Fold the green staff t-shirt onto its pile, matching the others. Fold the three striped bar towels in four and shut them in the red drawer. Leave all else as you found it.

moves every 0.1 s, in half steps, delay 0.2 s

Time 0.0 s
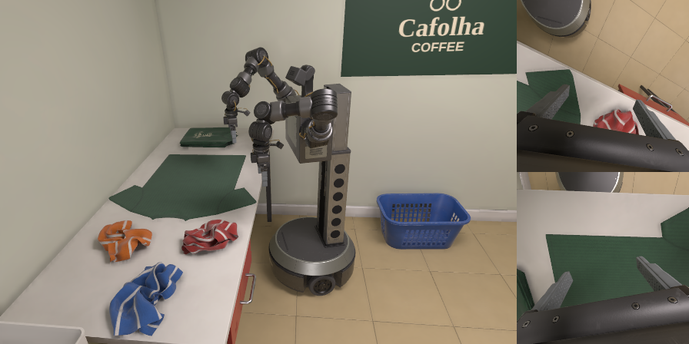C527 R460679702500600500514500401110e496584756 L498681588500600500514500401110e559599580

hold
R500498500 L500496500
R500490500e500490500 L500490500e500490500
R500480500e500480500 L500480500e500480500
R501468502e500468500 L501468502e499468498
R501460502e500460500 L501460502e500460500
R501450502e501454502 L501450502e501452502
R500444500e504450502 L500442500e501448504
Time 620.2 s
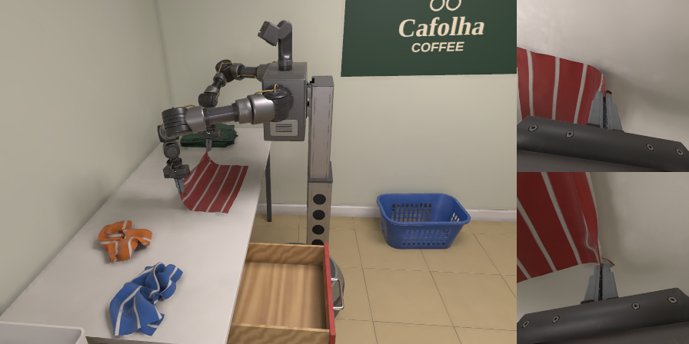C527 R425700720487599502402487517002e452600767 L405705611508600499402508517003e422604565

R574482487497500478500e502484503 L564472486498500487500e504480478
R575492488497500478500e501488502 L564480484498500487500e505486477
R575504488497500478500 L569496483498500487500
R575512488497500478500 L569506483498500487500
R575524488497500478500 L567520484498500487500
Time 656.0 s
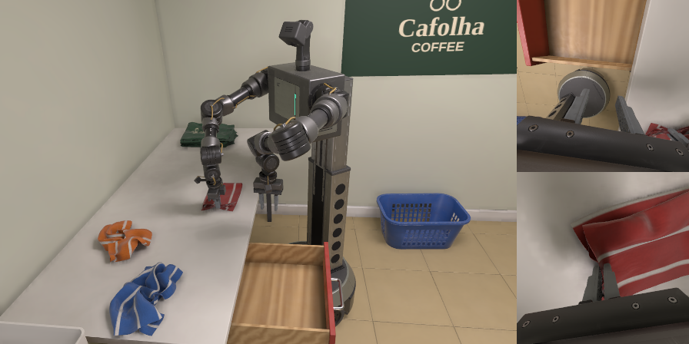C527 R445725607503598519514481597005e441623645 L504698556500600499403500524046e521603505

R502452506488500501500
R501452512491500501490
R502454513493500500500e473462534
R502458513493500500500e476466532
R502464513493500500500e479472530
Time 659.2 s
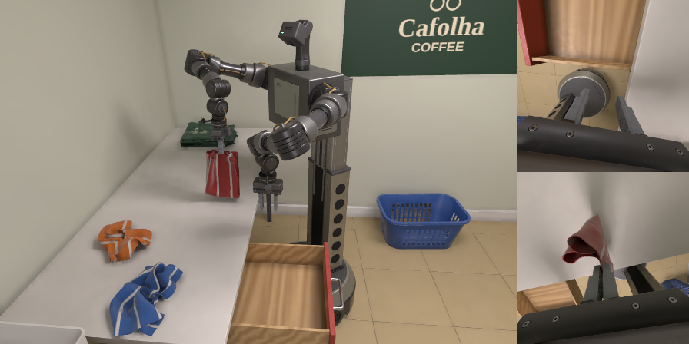C527 R453663624499600500515501599004e427571675 L504698556500600499403500524046e521603505

hold
hold
hold
hold
hold
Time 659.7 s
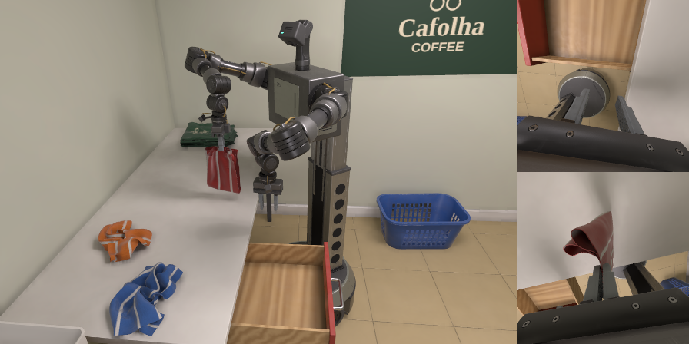C527 R453661624500600500515500599004e428569675 L504698556500600499403500524046e521603505

hold
hold
hold
hold
hold
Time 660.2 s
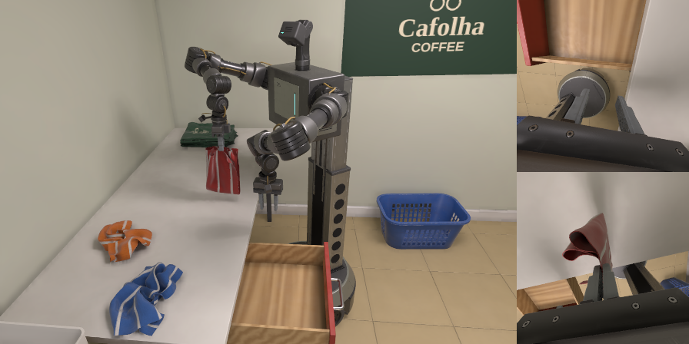C527 R453661624500600500515500599004e428569675 L504698556500600499403500524046e521603505

hold
hold
hold
hold
hold
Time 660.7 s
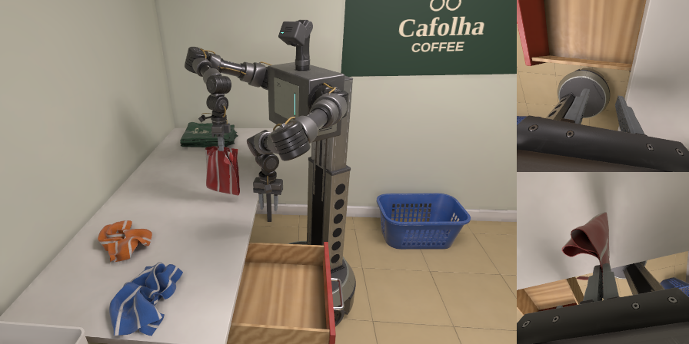C527 R453661624500600500515500599004e428569675 L504698556500600499403500524046e521603505

hold
hold
hold
hold
hold
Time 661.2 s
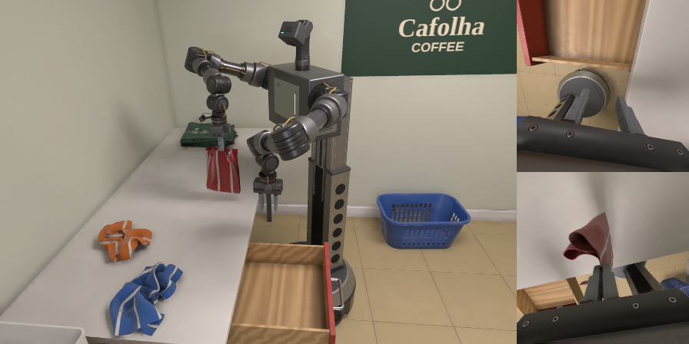C527 R453661624500600500515500599004e428569675 L504698556500600499403500524046e521603505

hold
hold
hold
hold
hold
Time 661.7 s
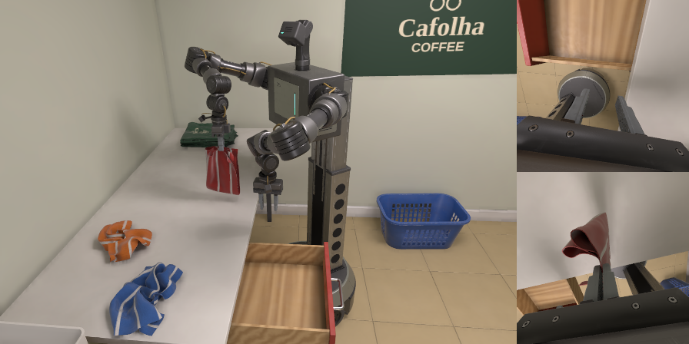C527 R453661624500600500515500599004e428569675 L504698556500600499403500524046e521603505

hold
hold
hold
hold
B500500502
